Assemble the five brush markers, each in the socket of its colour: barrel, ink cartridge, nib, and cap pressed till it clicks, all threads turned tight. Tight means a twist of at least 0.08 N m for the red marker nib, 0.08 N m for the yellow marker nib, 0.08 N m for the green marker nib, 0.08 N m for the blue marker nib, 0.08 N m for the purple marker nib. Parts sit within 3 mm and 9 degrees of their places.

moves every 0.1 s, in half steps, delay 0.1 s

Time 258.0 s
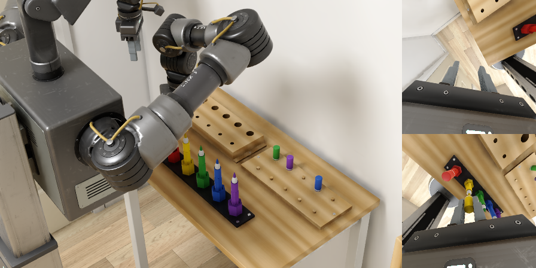C540 R480788605500600500599500515019e521695565 L441776678501600500490500400045e384691693

R501502498
R500500500500500500500
hold
hold
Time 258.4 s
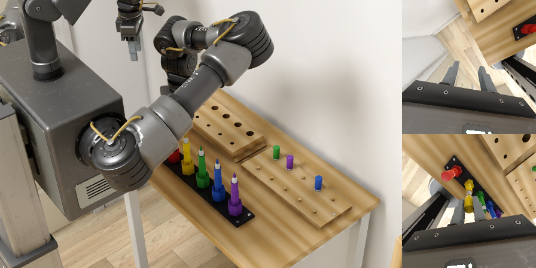C540 R480789604500600500599500515019e521696565 L441776678500600500490500400045e384691693

hold
hold
R501502498
R501508498
R500520500
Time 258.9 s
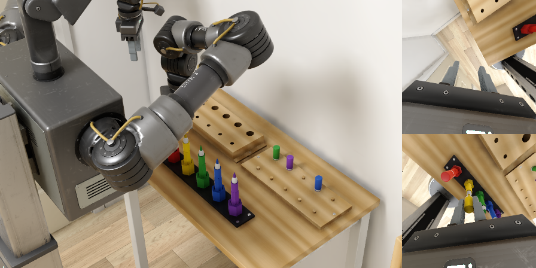C540 R480789604500600500599500515019e521696565 L441776678501600500490500400045e384691693

R500530500
R500536500
R500536500
R500528500
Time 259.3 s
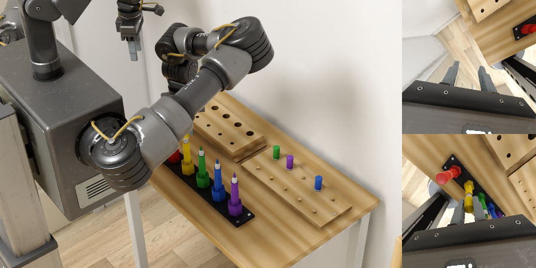C540 R481795605500600500599500515019e521701566 L441776678500600500490500400045e384691693

R500520500
R500516500
R501516498
R501522498
